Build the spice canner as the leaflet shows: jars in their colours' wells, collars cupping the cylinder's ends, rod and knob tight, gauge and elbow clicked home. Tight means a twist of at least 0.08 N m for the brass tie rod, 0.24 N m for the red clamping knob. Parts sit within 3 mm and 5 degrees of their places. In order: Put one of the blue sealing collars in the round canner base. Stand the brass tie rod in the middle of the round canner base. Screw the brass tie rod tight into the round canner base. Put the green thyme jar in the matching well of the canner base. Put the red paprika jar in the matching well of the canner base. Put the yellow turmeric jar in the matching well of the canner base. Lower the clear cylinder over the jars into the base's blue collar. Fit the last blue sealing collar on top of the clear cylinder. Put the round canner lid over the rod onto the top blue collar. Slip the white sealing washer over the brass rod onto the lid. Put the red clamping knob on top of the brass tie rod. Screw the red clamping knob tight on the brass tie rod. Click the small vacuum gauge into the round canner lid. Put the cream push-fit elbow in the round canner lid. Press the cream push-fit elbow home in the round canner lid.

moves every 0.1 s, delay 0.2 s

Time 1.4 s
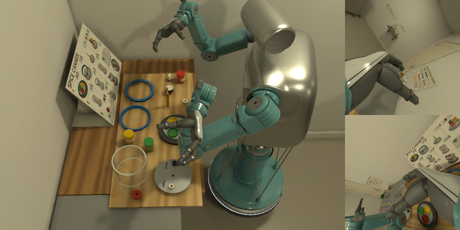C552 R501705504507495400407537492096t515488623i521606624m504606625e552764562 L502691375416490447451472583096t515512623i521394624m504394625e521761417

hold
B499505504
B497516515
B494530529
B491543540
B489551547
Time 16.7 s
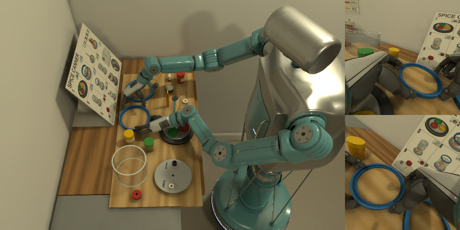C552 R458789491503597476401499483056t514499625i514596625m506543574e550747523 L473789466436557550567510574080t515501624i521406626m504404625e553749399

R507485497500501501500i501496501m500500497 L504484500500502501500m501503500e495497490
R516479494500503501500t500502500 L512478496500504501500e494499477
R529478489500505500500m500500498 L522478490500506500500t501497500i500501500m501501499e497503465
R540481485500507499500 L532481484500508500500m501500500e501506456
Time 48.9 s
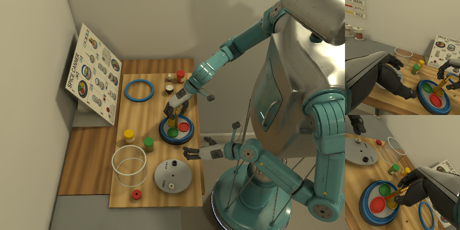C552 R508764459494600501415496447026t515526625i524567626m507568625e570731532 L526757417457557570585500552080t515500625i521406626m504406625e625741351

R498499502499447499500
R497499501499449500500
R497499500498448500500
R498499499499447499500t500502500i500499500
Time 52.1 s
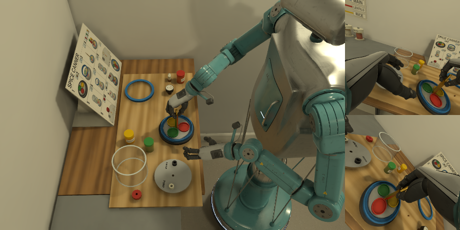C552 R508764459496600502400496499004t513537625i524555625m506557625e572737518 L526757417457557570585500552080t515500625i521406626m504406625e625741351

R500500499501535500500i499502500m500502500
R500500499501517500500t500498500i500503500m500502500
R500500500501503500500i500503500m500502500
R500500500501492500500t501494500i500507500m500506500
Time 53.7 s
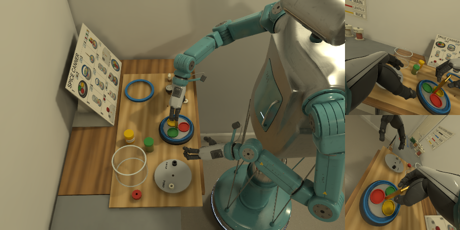C552 R508764459496600497483496402026t515526625i523568625m506568625e560719537 L526757417457557570585500552080t515500625i521406626m504406625e625741351

R498499498499446500500t500507500i500495500m500495500
R499499499499446500500m500495500
R499500499500446500500t500506500i500495500m500495500
R499499499500450501500t500506500i500495500m500495500
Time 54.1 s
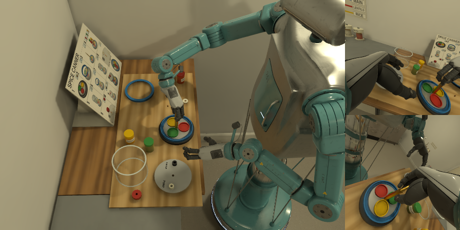C552 R508764459501600494557494418017t515532625i523564625m506564625e547712521 L526757417457558570585500552080t515500625i521406626m504406625e625741351

R500499499500468500500t500506500i500495500m500495500
R500500500501487500500t500506500i500495500m500495500
Rt500501499i500499500m500495500
Rm500495500
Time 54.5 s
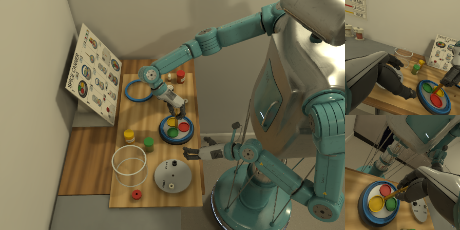C552 R507764459504600494589494454008t515536625i524559626m506558625e541706505 L526757416457557570585500552080t515500625i521406626m504406625e625741351

Rt501508498i500496499m500498499
Rt501514497i499494498m500497498
Rt501515496i499493498
R500501501m499496498
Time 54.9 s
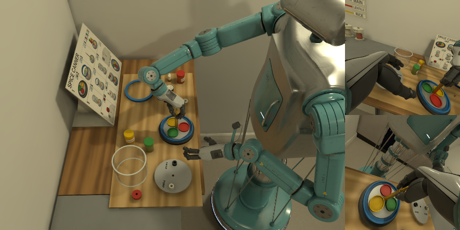C552 R507764459504600495589494454006t515537625i524558626m507557626e541706505 L526757417457557570585500552080t515500625i521406626m504406625e625741351

R500501501t502514495m499495497
Ri498493498
Rt503515495i498492497m500494497
Rm500493497
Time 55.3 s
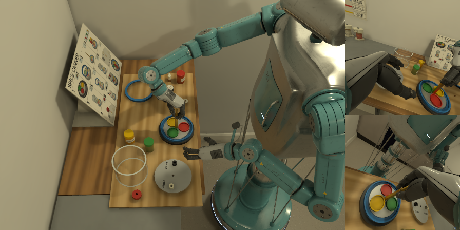C552 R507764459503600495589494454004t514538625i524558626m506557625e541706505 L526757417457557570585500552080t515500625i521406626m504406625e625741351

hold
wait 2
R500501500500512500500
R501501501500533500500
R501501501500548500500
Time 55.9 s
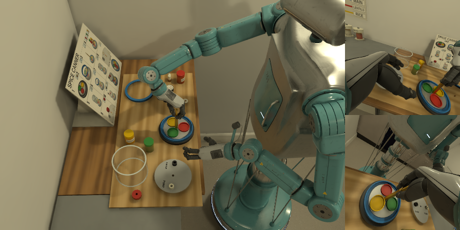C552 R507764459503600495588495453004t514538625i524558626m506557625e541706505 L526757417457557570585500552080t515500625i521406626m504406625e625741351

R501501501500554500500e528521557
R501501501500555500500
R501501500500555500500
R501501500499554500500
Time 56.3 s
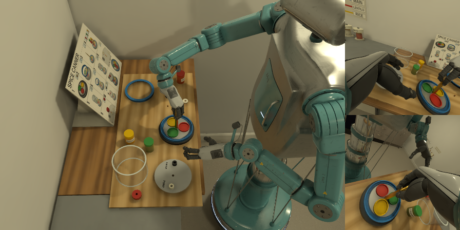C552 R508764459499600495530496405004t515539625i524558626m506557625e552715529 L526757417457557570585500552080t515500625i521406626m504406625e625741351

R501501499499552500500e531518522
R501502499499552500500e531526507
R501501499499554500500
R500501498500555501500
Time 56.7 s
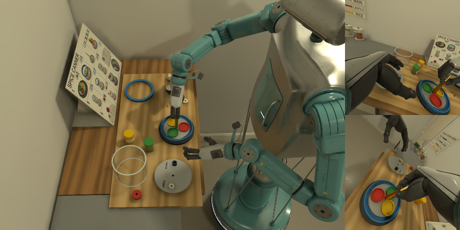C552 R508764459496600497456496410004t515539625i524558626m506557625e564722538 L526757417457557570585500552080t515500625i521406626m504406625e625741351

R499501498500555501500
R499501499500555501500
R499501499500555500500
R498501499500555500500t501508498i499496499m500497499
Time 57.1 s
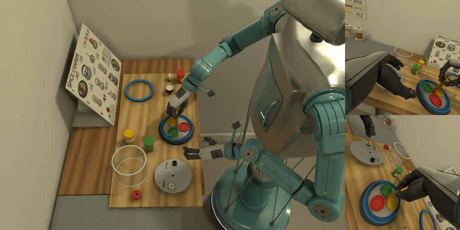C552 R509764459495600501406495468004t515538625i524558625m506556625e572735527 L526757417457557570585500552080t515500625i521406626m504406625e625741351

R498501499501555500500t500501500i500499500m500499500
R498501499501547500500t500499500i500501500m500501500
R499501500501529501500i500502500m500502500
Rt501499500i500503500m500503500
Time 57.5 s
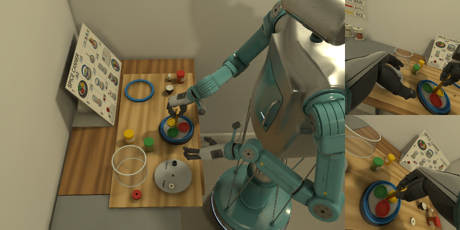C552 R508764458498600504409496540006t514536625i524558626m506557625e573740503 L526757416457557570585500552080t515500625i521406626m504406625e625741351

R500500500501499500500t501499499i500503500m500503500
R500500500500485500500t501492499i500508500m500508500
R499500501500466500500t501488498i500508500m500509500e500498540
R500501502500452500500t500491499i500505500m500507500
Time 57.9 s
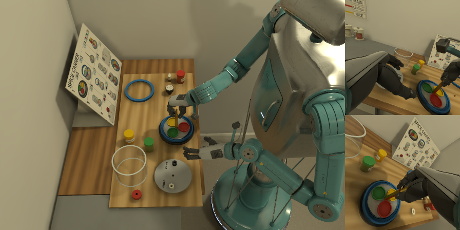C552 R508764459497600505409495541013t515533625i524562626m506561625e573740503 L526757417457557570585500552080t515500625i521406626m504406625e625741351

R501500502500446500500t500496500
R501500501499446500500
R500499501499446500500t500501500
R499499501499446500500
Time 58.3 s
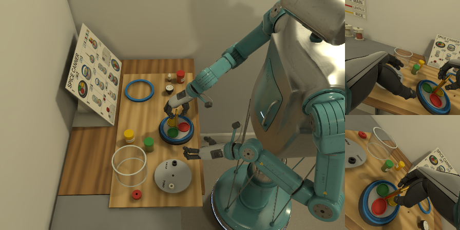C552 R508765459495600502405496470027t515525624i524567626m506568625e573736525 L526757417457557570585500552080t515500625i521406626m504406625e625741351

R499499501499446499500t500501500
R498499501499446499500
R497498501499446500500
R497499501499446500500
